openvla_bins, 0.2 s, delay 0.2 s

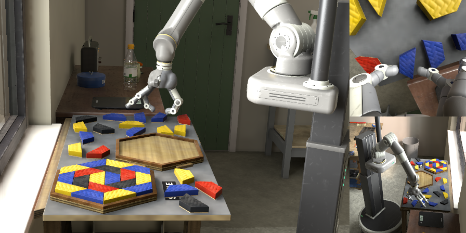R -58 -18 2151, -9 95 29, -95 -17 26, 42, tips 0 -34 158, 30 125 157, 0 31 160, -30 125 157. Base. Camera 1465, 5 -96 -28

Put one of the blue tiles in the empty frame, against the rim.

128 130 128 128 128 128 52 128 127 128 128 128 128 128 128 128 128 128 128 128 128 128
